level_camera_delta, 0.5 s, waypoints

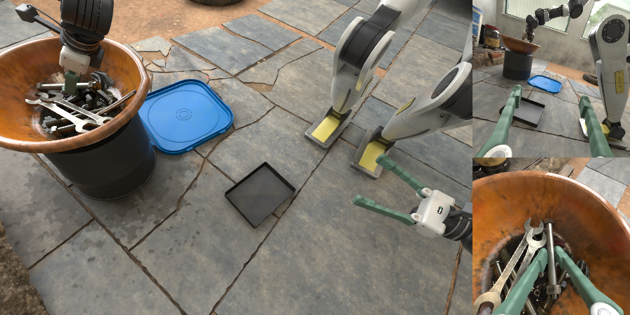R -384 435 486, -54 83 11, -2 -15 99, 14. L 368 482 272, -78 7 62, 62 -10 78, 124. Camera 747, 7 83 55, 100 -8 0

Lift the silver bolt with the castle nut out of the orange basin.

R500500500500500500486 L500500500
